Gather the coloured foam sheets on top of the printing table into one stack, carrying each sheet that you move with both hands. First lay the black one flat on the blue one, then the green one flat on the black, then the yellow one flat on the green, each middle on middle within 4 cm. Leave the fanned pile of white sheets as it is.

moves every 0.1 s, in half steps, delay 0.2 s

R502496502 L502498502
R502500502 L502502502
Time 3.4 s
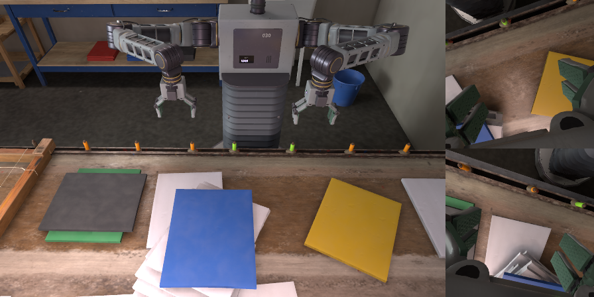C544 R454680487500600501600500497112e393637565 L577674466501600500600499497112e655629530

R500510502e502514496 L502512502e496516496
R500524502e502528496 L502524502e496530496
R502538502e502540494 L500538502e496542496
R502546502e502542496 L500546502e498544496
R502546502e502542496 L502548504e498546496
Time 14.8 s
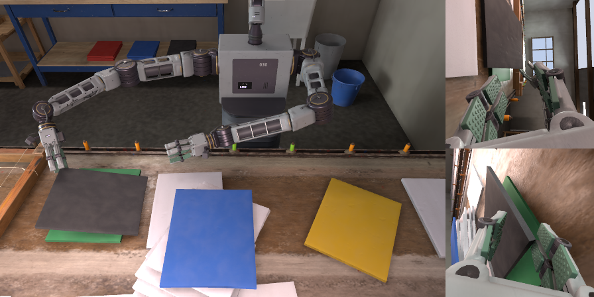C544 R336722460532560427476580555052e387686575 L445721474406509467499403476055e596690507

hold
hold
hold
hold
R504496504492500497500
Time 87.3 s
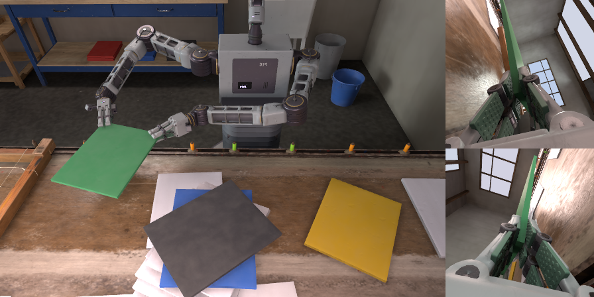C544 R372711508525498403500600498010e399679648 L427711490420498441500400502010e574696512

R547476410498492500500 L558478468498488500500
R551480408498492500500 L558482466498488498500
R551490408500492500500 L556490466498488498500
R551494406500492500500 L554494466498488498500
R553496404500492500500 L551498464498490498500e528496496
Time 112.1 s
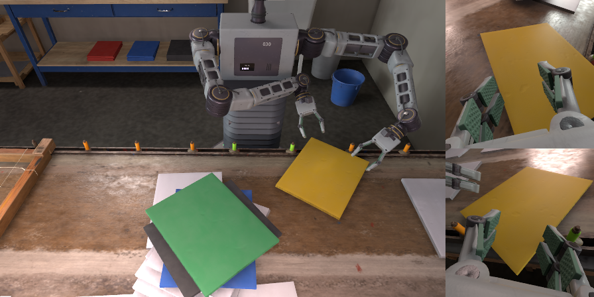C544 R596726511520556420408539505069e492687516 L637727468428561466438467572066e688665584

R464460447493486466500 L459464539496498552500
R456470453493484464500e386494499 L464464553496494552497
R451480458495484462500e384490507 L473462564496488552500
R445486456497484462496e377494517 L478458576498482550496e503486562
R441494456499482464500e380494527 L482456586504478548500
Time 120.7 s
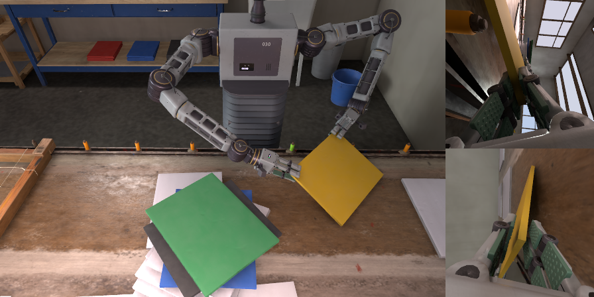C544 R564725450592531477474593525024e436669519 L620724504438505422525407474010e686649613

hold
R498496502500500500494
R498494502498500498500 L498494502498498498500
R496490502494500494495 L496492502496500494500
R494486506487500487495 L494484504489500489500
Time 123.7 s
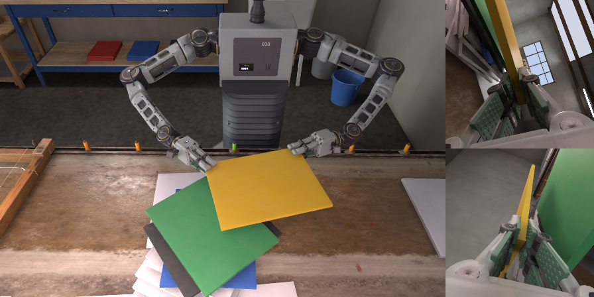C544 R483695430567496426501600495010e397688561 L559694446406499465499400505010e672676546

R428502481498512500500 L434500429500508500500
R436508481498512500500 L441506434500508500500
R445514484498510502500 L448514442500506502500
R453520487500508502500 L454520449500504502500
R461524489500506502500 L463522457500502500500
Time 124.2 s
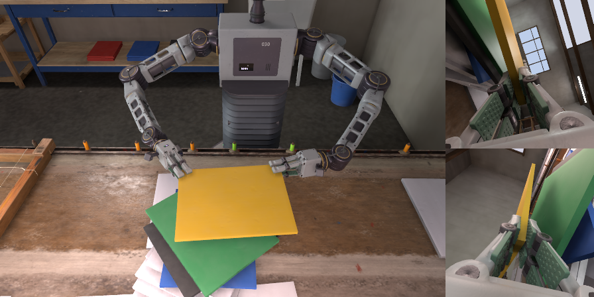C544 R464695424556495417501600495010e395690566 L542695428402499479499400505010e649678523

R467524490500506500500 L469520462500500500500
R478518496 L478514472500498500500
R486510499500502502500 L487508481500498500500
R496502502 L497500490
hold
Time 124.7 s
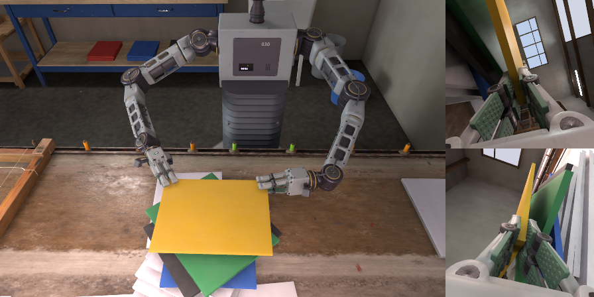C544 R452702419548496412500600496010e396694567 L530701415401499488500400504010e627681513

hold
R502504506 L504502502
R500512506 L502510502500496500500
R500520506502496502500 L502518502502496500500
R500522506 L502520502504496500500
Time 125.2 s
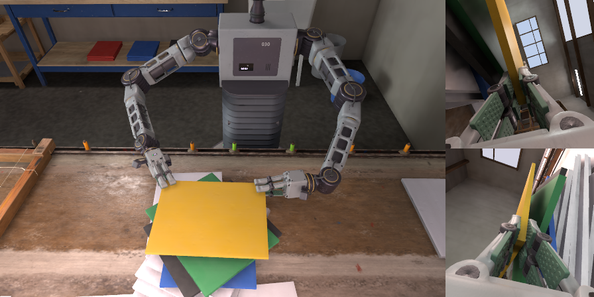C544 R451703419547497412500600496010e397695567 L528703414401499488500400504010e624681513

R502518506 L504516502
R502512506500498502506 L504510502502496500506
R504506506 L506504502
R504500506500498502510 L506500502500496500510
R504498504498498502509 L506496502500496500509
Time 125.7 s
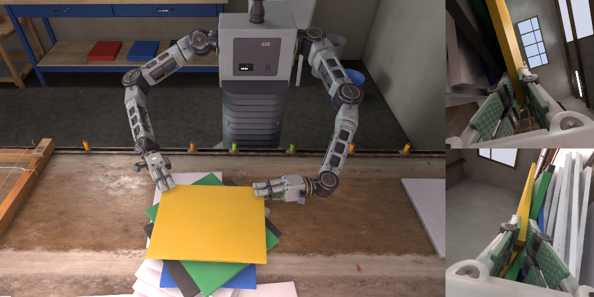C544 R450708419547498412500600498010e397696567 L528707414401500488500400502010e623684513

R504496504498498500500
hold
R502498502500500500509 L502498504500500500509
R502498506 L506498504
R499498512500500500510 L512496503500500500510
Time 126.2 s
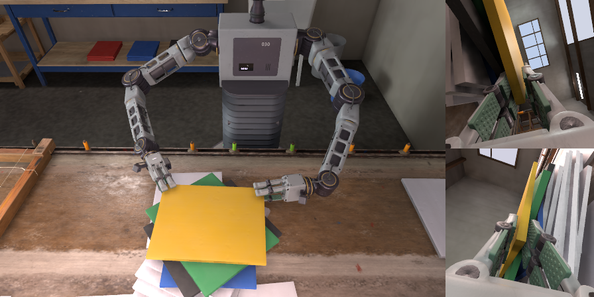C544 R450709420548498412500600498020e397696567 L528708414401500486500400501020e624684513

R490496525 L527496506
R481494540 L545494509e520494504
R468492559 L569490509e533490508
R455486574e466460559 L585482508e539490511
R444470578e463438565 L596470501e535486511
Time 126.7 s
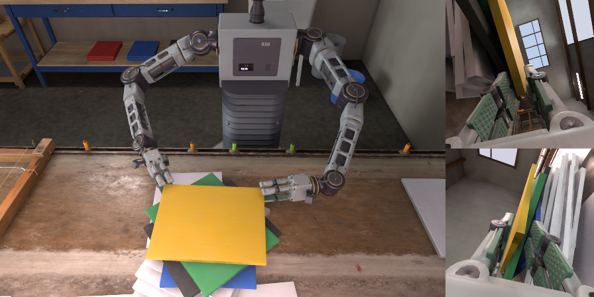C544 R447709426548498412500600498030e395695572 L535708415401500486500400501029e628683514

R436456577 L600456495e529482508
R446456562 L584454492e516478503
R459466545 L562466493
R478478526 L532480496
hold
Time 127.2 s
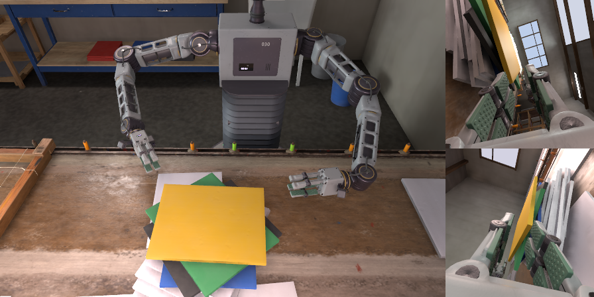C544 R432701444548499412500600498030e386678590 L559699414401500486499400501029e639678518

hold
L500498504
hold
hold
R504496506
R507496508 L504498504
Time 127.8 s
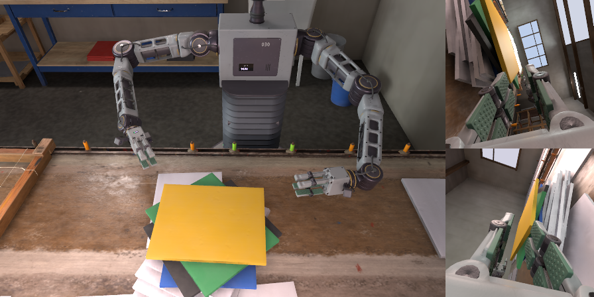C544 R430699445548498412500600498030e385673592 L561698413401500486500400501029e640677518

hold
L504496504
L502496504
hold
hold
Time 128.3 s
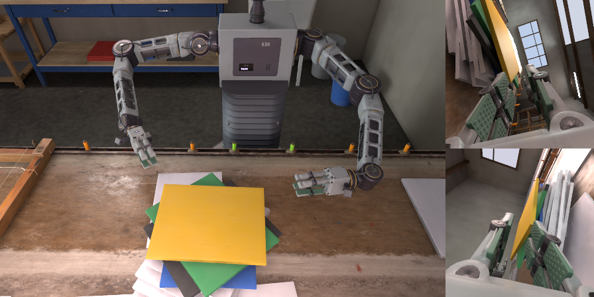C544 R431699446548498412500600498030e385672592 L561698413401500486500400501029e640677518

hold
hold
hold
hold
hold
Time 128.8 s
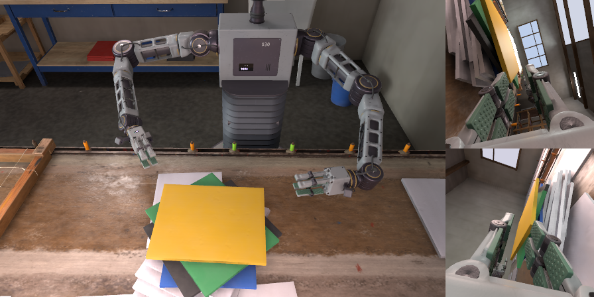C544 R431699446548498412500600498030e385672592 L561698413401500486500400501029e640677518

done
